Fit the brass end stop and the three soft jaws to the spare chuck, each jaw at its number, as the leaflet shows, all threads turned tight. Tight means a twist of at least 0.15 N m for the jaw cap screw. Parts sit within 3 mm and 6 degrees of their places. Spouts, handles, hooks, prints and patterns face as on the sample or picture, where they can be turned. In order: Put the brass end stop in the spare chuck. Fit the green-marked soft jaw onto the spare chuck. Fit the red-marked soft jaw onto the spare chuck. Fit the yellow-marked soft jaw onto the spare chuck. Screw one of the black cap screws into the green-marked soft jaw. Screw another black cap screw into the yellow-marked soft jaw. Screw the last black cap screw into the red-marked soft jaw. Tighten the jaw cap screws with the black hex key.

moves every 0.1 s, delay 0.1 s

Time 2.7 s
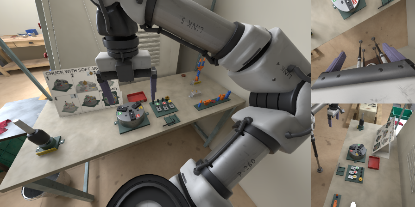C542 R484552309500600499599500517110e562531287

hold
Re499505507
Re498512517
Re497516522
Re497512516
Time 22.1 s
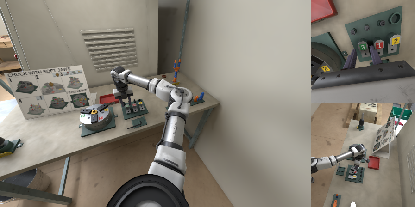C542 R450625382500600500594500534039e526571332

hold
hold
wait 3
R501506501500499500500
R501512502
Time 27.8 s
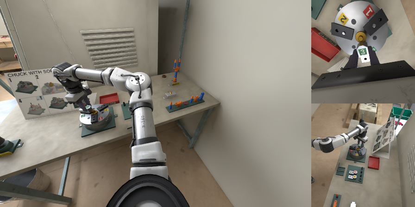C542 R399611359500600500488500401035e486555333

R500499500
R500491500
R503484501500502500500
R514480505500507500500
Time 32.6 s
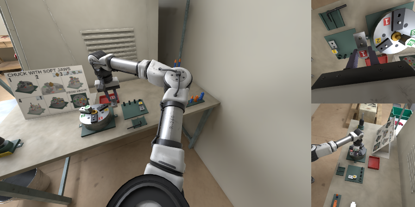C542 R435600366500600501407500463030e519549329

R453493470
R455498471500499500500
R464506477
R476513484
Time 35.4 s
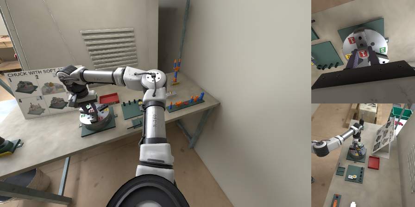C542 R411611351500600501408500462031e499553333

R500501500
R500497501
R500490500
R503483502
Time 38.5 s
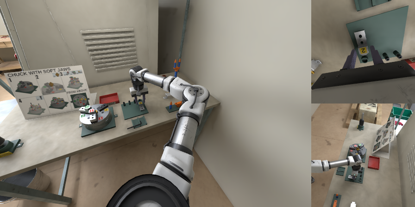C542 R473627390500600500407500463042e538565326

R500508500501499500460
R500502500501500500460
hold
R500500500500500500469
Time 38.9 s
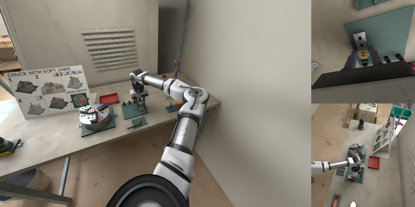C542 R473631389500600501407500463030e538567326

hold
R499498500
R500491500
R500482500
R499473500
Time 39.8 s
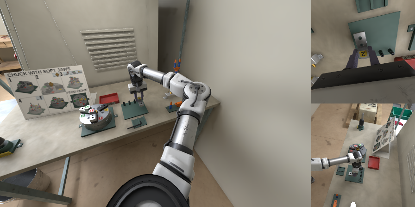C542 R471618388500600500411500454030e536560326

R464479485500463499500
R462479484500461499500
R462480483500461500500
R462481484500461500500
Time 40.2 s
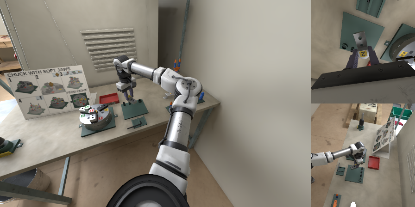C542 R456609382500600500447500415030e528557329

R462481484500461500500
R462482484500461500500
R462484484500461500500
R460489483500461500500
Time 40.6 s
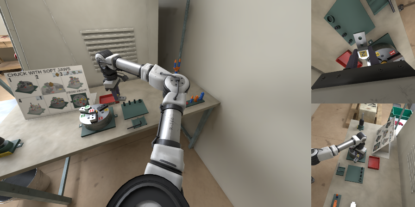C542 R439602375500600500504500400030e517556331

R460492483501462500500
R461496483501463500500
R463499484500465500500
R471507488500472499500
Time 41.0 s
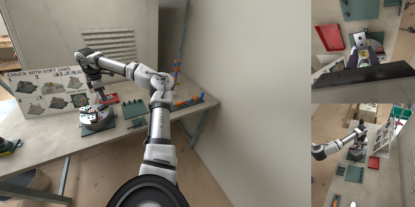C542 R420598367499600500563501422030e501556334

R481514492500482500500
R491518496500491500500
R497517499
R499510500
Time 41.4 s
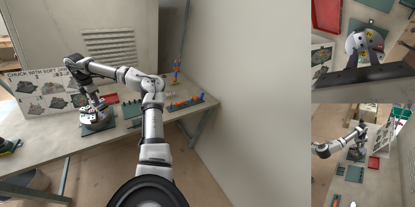C542 R413605364500600500580500439030e497560335

hold
hold
hold
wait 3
R500499500500499500500
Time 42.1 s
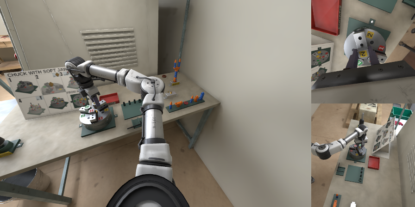C542 R412607364500600500579500439030e497561335

R500500500
R500502501
R500503501
R500504500
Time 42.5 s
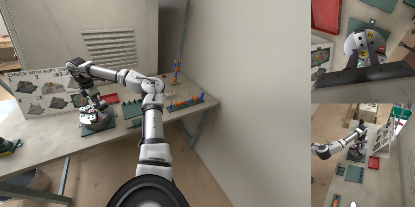C542 R412608364500600500580500440030e497561335

R500505499
R500505500
R500504500
R500504500
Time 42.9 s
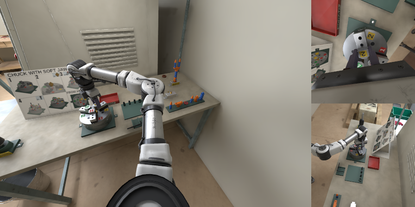C542 R412610364500600500580500440030e497562335

hold
hold
R500499500
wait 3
R500500500500500500510
R500500500500500500508
hold
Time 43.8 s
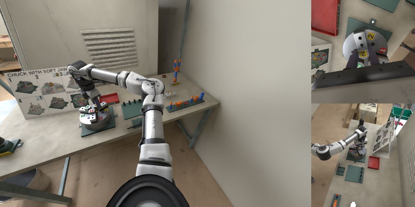C542 R412611364500600500580500440030e497563335

hold
hold
hold
R500498500
R500492500
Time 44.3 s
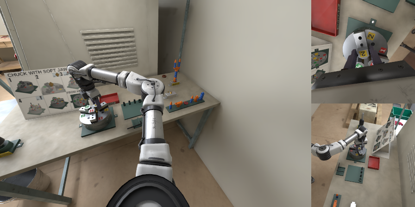C542 R412611364500600500580500440038e497563335

R503486502501498500500
R511481510501493500500
R520481519500487500486
R529490528500481500500
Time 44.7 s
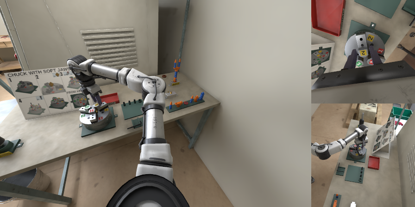C542 R417603369500600501586501449038e499560335

R535501533500477500500
R537510534500475499500
R535516533500474499500
R532523531500474499500
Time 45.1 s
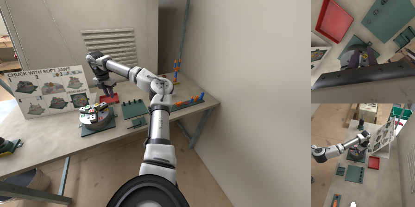C542 R432606383500600500599500483024e507563335

R528528527501477500500
R520529520501483500500
R513527513500489500500
R506523506
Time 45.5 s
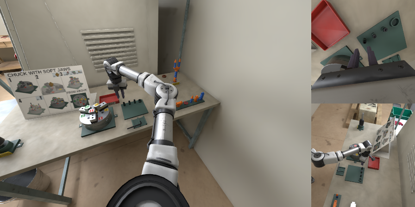C542 R441617392499600500600501508024e511568335

R502517502
R500508500501499499500
hold
R499500499500500500500
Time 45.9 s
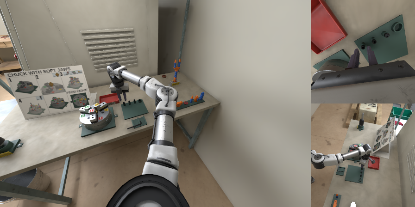C542 R442623393500600500599500512024e512572336

hold
R500500500
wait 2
R500506500
R500512500
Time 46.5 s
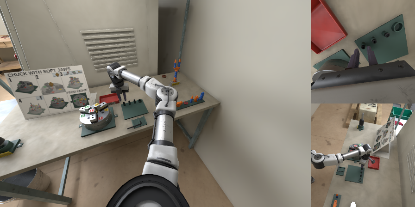C542 R442623392500600500599500511024e512572336

R500515500
R500514500500500500476
R501508500
hold
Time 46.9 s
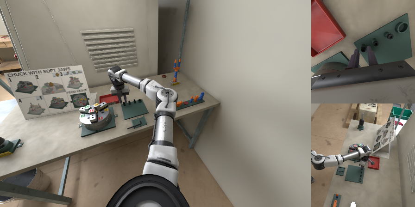C542 R441629392500600500599500511024e512574336

R500500500
hold
hold
R500499500
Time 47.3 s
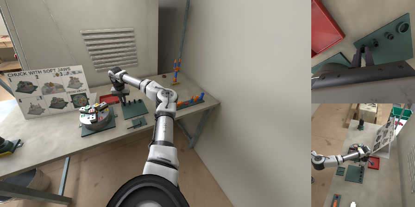C542 R442629392500600500599500511012e512575336

R500492500
R500483500
R499474500
R497469498500498500500
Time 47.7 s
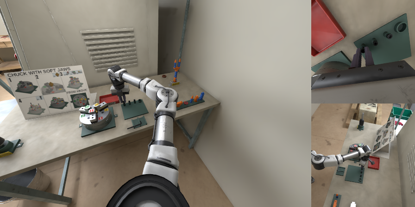C542 R442626392500600500599500511012e512573336

R489466492500494500500
R479464487500489500500
R471463482500485500500
R466464479500482499500
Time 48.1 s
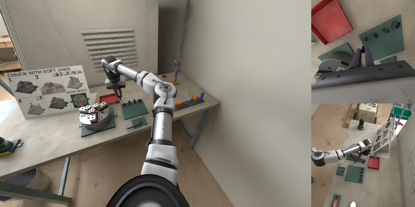C542 R437611389499600500598501520012e508566335

R461470475500481500500
R457479473500481500500
R454489472500482500500
R452495471500482500500
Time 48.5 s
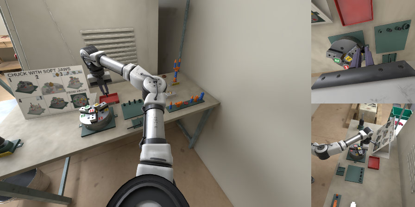C542 R418598377500600500587500549012e493559334

R452498470500482500500
R454500471500483500500
R460504475500485500500
R469508480500488500500
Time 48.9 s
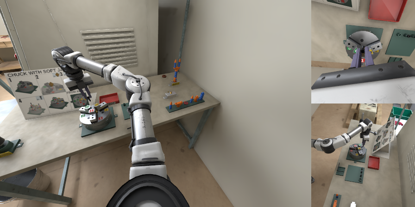C542 R400597366500600500573500568012e481558333

R481512488500493501500
R491515495
R498511499500499500500
R500504500
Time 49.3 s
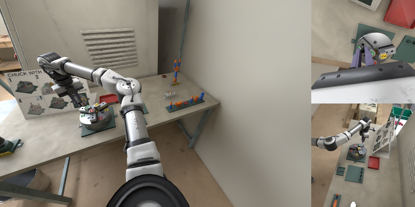C542 R390603360500600500565500576012e475561332

hold
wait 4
R500500500
R500501500
R501503500
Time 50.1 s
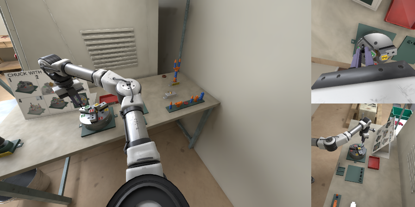C542 R391603360500600500564500577012e475561332

R501505500
R500506500
R499506500
R500506500
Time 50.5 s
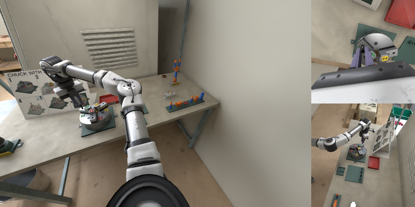C542 R391605360500600500564500577012e475562332

R500506499
R500505500
R500505500
R500506500
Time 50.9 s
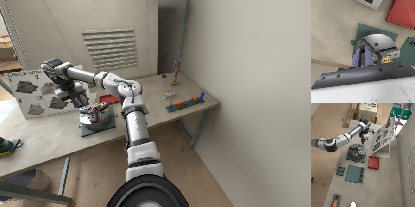C542 R391607360500600500564500577012e475563333

R500506500
R500505500
R500505500
hold
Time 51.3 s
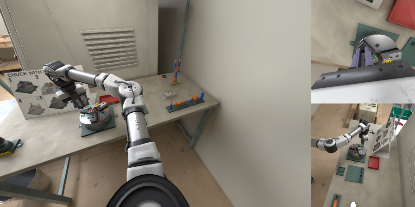C542 R391610360500600500564500577012e476565333

hold
R500501500499512500500
R500500500499527500500
R500500500500542500500
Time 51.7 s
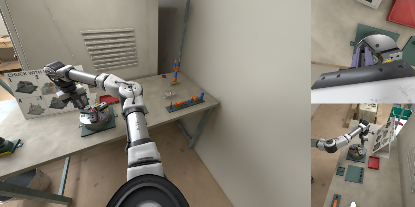C542 R391610360500600500574500568012e476565333

R500500500500553500500
R500500500500557501500
R500500500500558501500
R500500500499559501500
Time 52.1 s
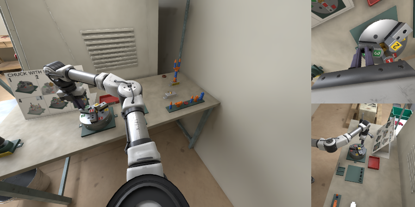C542 R391610360500600500600500507012e476563333

R500500500499560501500e501499500
R501500500499559500500
R501500500500559500500
R501500500500559500500
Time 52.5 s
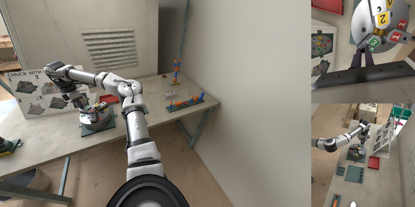C542 R391610360500600500569500427012e476562332

R501500500499559500500
R501500500499559500500
R501500499500559500500
R501500499500559500500
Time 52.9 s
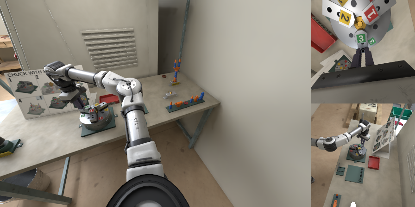C542 R391610360500600500476500403012e476560332

R501500499499559500500
R501500499499559500500
R501500499499559500500
R501500499499559500500
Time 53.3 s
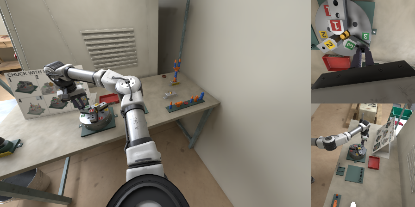C542 R391610360500600500415500447012e476558331

R500500499499559500500
R500500499499559500500
R500500499499559500500
R500500499499559500500
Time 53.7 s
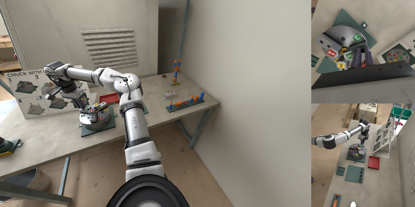C542 R391610360500600500410500543012e476554330

R500500499500557500510
R500500499500547500508e500497499
R500500499499532501500
R500500499499506500500
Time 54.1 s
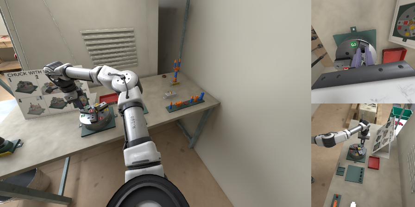C542 R391610360500600500464500593012e476553330

R500500500500480500500
R500500500501460500500
R500500500501447500500
R500500500500442499500
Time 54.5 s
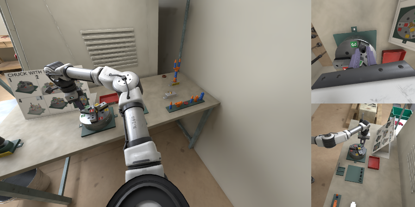C542 R391610360500600500441500581020e476554330

R500500501500441499500
R500500500500440500500
R500500500500440500500
R500500500501441500500
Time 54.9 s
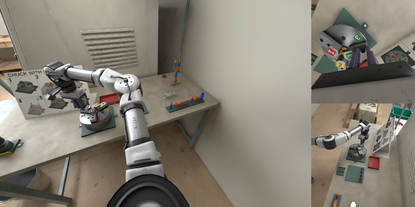C542 R391610360500600500400500506020e476557331

R500500500501441500500
R500500500500441500500
R500500501500441500500
R500500500501441500500
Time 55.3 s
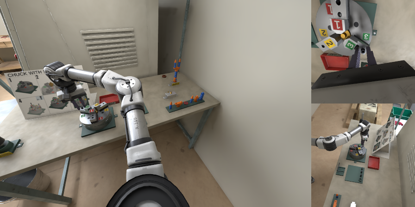C542 R391610360500600500432500426020e476559332

R500500500501441500500
R500500500501441499500
R500500500500440499500
R500500500500440499500
